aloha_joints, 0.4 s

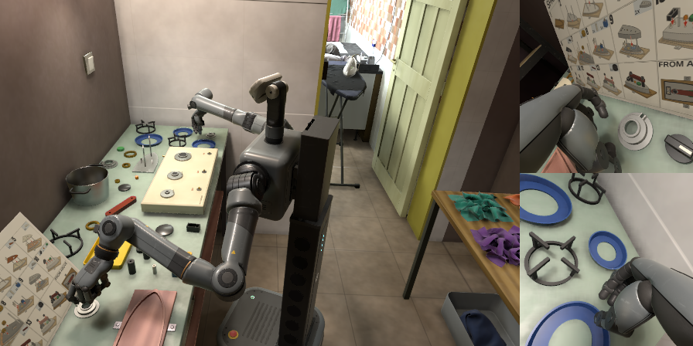R joints 54 56 -28 48 51 -79 31, 667 -558 887, -21 17 -96, 77 -58 -27, 19, tips 16 29 124, 25 65 124, 6 64 124, -13 40 66. L joints -22 56 23 121 25 -98 77, 379 597 881, 0 0 -100, -23 -97 0, 24, tips 17 -19 107, 26 -74 109, 6 -44 75, -13 -40 67. Torso joints 573. Base. Camera -318 1164 1762, 29 -82 -50, -93 -36 4
[-0.386, 0.979, 0.405, 2.105, 0.442, -1.706, 1.352, 0.25, 0.017, -0.019, 0.107, 0.026, -0.074, 0.109, 0.006, -0.044, 0.075, -0.013, -0.040, 0.067, 0.935, 0.974, -0.486, 0.835, 0.897, -1.372, 0.545, 0.19, 0.016, 0.029, 0.124, 0.025, 0.065, 0.124, 0.006, 0.064, 0.124, -0.013, 0.040, 0.066, 0.573, 0.000, 0.000, 0.000]

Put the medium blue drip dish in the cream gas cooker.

[-0.387, 0.971, 0.394, 2.100, 0.427, -1.713, 1.373, 0.24, 0.017, -0.018, 0.107, 0.026, -0.074, 0.109, 0.006, -0.044, 0.074, -0.013, -0.040, 0.068, 0.931, 0.976, -0.485, 0.842, 0.894, -1.369, 0.547, 0.20, 0.016, 0.029, 0.124, 0.025, 0.064, 0.124, 0.006, 0.065, 0.124, -0.013, 0.040, 0.066, 0.573, 0.000, 0.000, 0.000]
